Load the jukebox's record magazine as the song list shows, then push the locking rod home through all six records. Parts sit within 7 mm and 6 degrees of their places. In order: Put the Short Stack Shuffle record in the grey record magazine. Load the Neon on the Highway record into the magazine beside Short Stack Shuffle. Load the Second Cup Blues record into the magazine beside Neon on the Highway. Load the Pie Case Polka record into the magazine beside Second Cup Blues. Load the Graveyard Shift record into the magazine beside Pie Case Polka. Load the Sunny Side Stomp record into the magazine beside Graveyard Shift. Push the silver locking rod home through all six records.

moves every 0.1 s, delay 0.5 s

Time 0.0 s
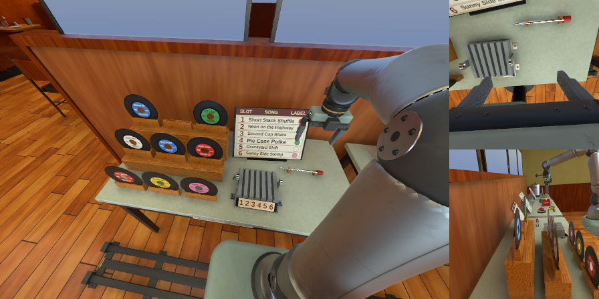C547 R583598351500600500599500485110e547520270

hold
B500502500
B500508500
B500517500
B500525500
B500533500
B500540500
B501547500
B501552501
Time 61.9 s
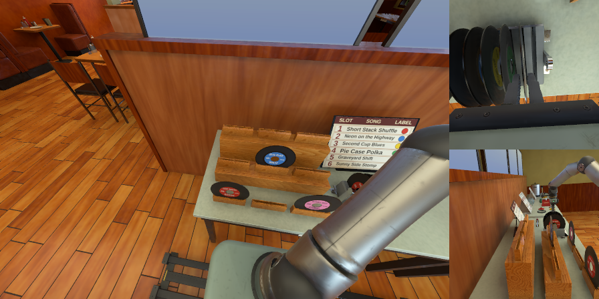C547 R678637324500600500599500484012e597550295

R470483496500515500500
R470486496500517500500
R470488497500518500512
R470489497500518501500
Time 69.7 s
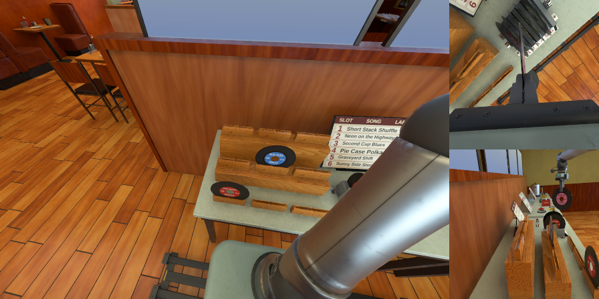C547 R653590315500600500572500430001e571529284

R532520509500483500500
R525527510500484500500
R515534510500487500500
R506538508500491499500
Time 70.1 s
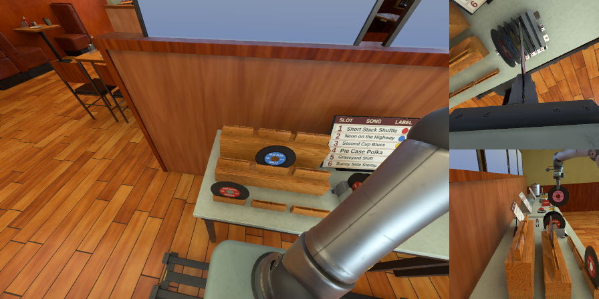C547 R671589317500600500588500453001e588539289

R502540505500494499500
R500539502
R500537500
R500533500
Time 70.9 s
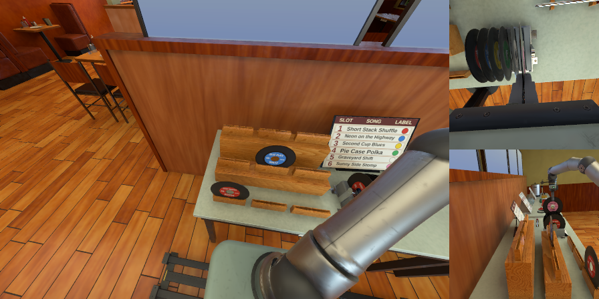C547 R685617323500600499599500484001e600551294

R500522501e503505504
R500521500e504505503
R500518500e503505503
R500514500e502504502
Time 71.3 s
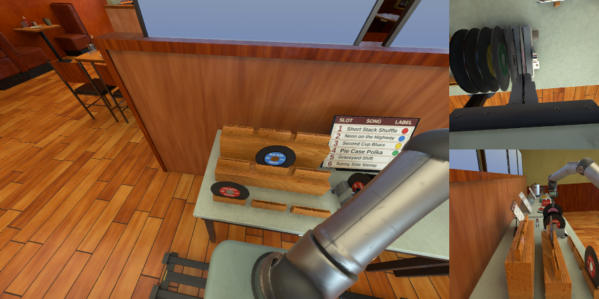C547 R685630323500600500599500484001e600553296

R500509500e501503501
R500504500e501502501
R500501500
hold
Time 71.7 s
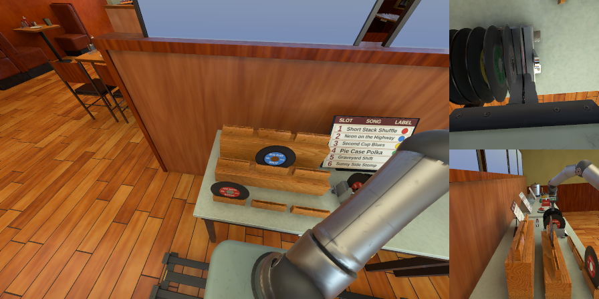C547 R685639323500600499599500484001e602556298

hold
R500500500500500500511
hold
hold
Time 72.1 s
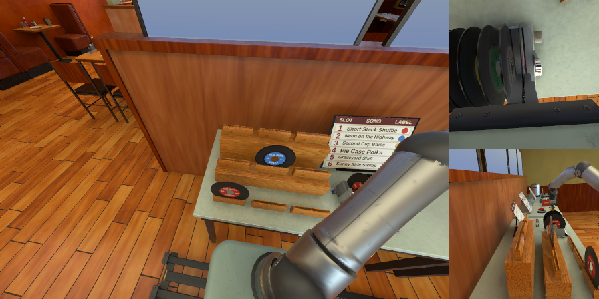C547 R685642323500600500599500484001e602556298

hold
R500495500
R500487500
R500479500
R500474500
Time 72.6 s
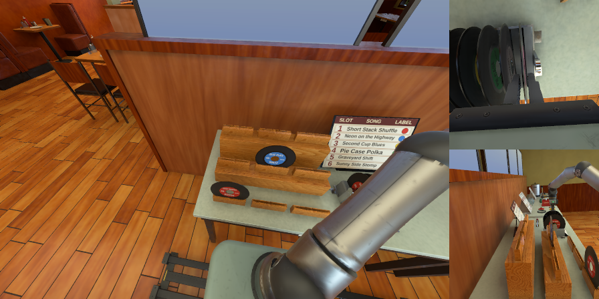C547 R685642323500600500599500484012e602556298

R500474500
R500478499
R500486500
R500493500
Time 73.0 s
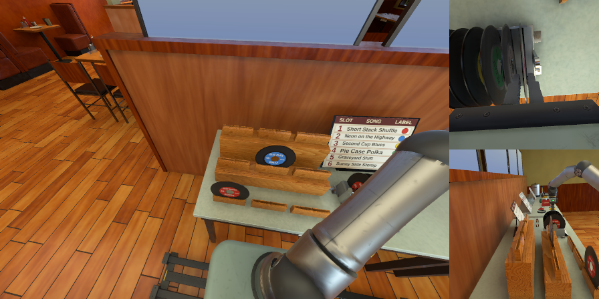C547 R685637323500600500599500484012e601555297

R500499500
hold
hold
hold
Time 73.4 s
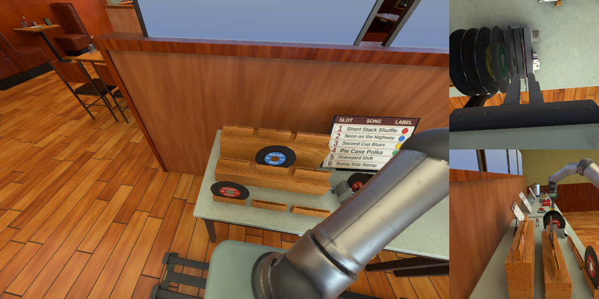C547 R685628323501600500599499484012e600553296

B500499500
B500495500
B500488500
B500479500
B500471500
B500463500
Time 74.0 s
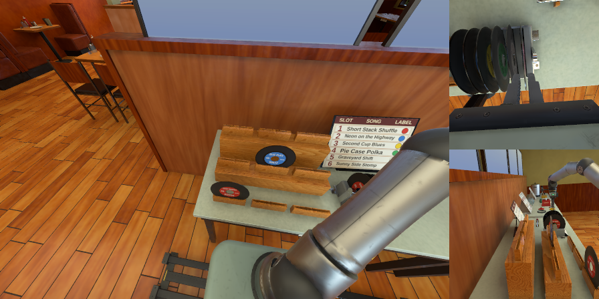C547 R685628323500600500599500484012e600553296

B499456500
B499450500
B500445500
B500440500
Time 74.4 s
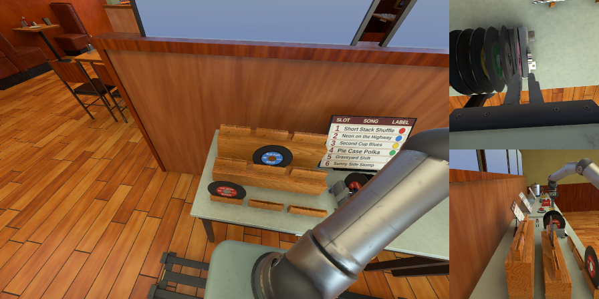C547 R685627323501600500599499484012e602552296

B499436500
B499433499
B500432499
B499431500
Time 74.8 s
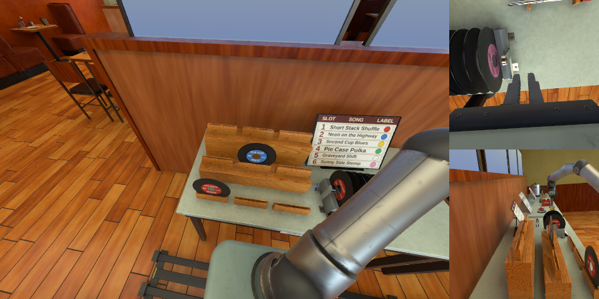C547 R685627323500600500599499484012e603552295

B499431500
B500433500
B499436500
B499440500
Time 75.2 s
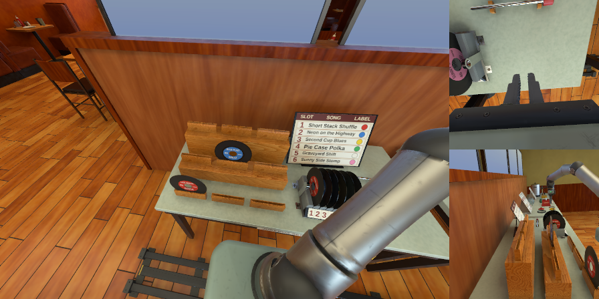C547 R685628323500600500599500484012e604553295

B500444500
B500449500
B499456500
B499463500
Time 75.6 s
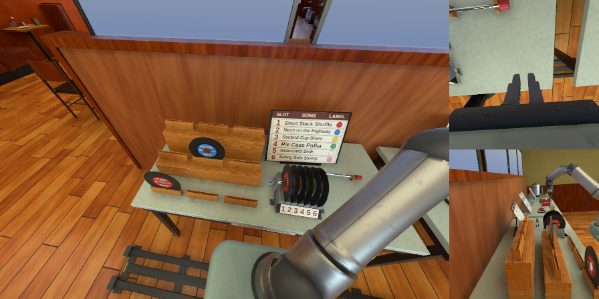C547 R685628323500600499599500484012e603553295

B500470500
B500478500
B500486500
hold
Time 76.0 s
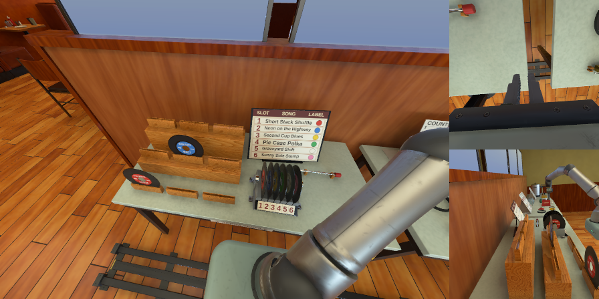C547 R685628323500600500599500484012e602553295

hold
hold
hold
hold
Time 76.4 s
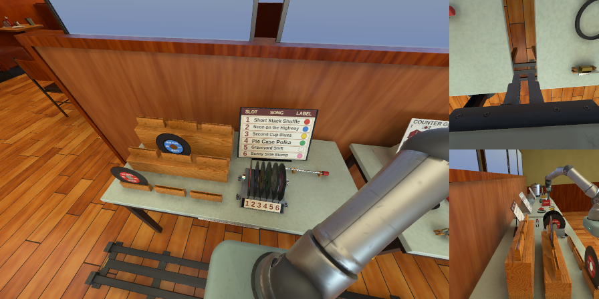C547 R685628323500600500599500484012e600553296

hold
R495506507501498501500
R490512514502495502500
R487514517504490503500
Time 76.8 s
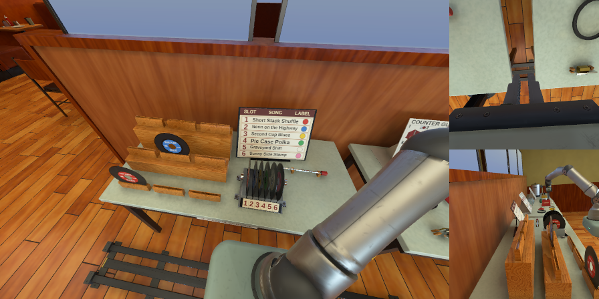C547 R685628323500600500599500484012e600553296

R487514517506486504500
R488513515507485505500
R488512515507484505500
R488511514507484505500
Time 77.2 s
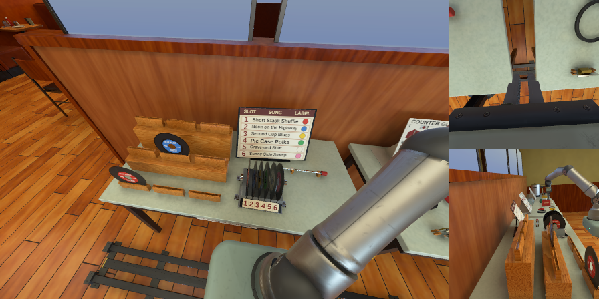C547 R683630326499600501599501488012e600553297

R488511515508484506530
R489512514508484506500
R489512514507484505500
R488511514507484505500
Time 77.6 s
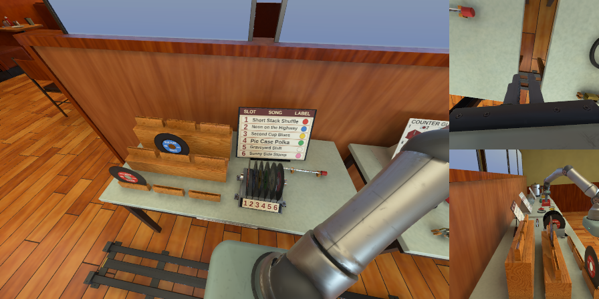C547 R677636333491599510599508511012e601554295

R488511514507484505500
R488511514507484505500
R487511514507484505500
R487512513508483506500
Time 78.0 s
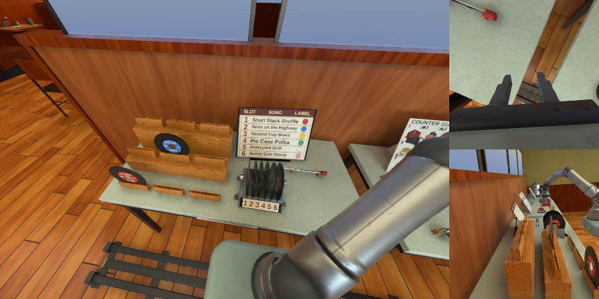C547 R672641339479596517592514536042e606557294

R488511513508483506500
R488511513507484505500
R487511513507484505500
R488511512507484505500
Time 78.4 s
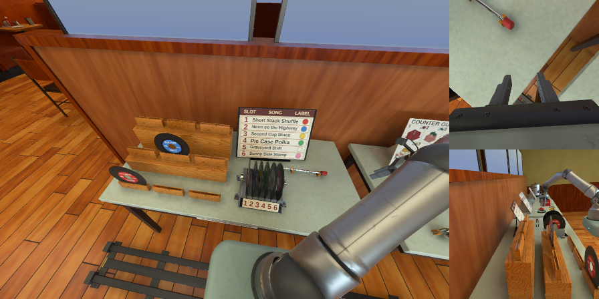C547 R666646346467592520579515559042e610562294

R489511512507484505500
R488510513507484506500
R487511513507484506500
R487512512507484505500
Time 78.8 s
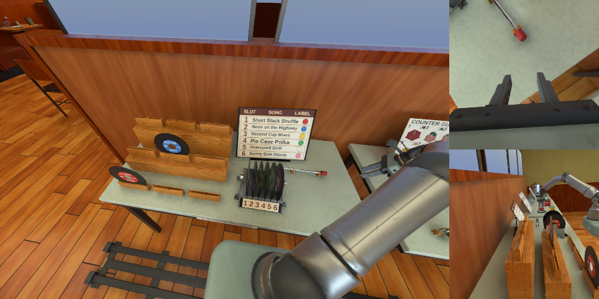C547 R661651351455587520560513579042e614570296

R487511513507485505500
R488512514506487505500
R488513514505489504500
R490511511503494502500
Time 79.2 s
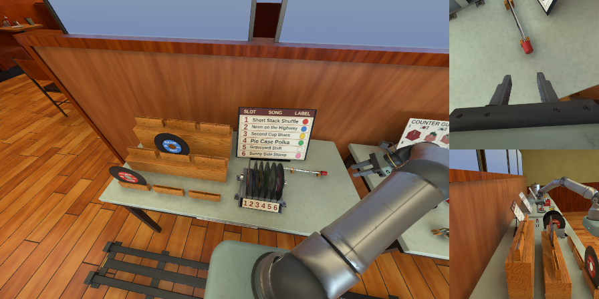C547 R656656357443580516537508592042e618581299

R493507508501498501500
R497503504
R499501501500500500500
hold
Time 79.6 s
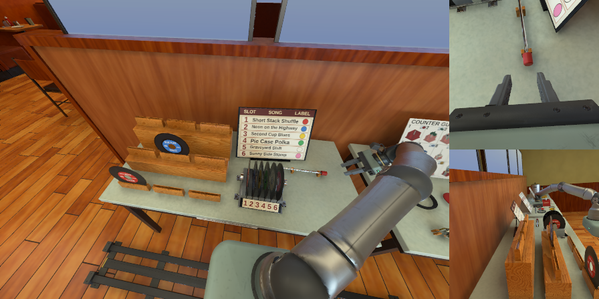C547 R650661363435575511517501599042e619593304

hold
hold
hold
hold
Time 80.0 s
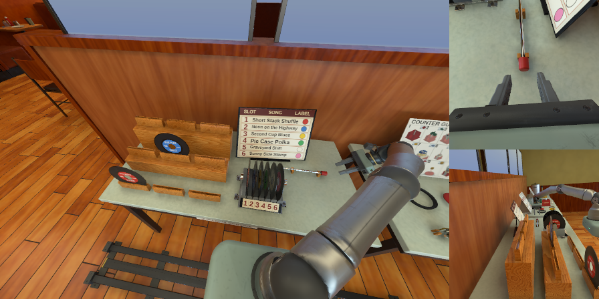C547 R648663365434574510515500599042e619595305

R499500500
hold
R500500500
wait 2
R494507501
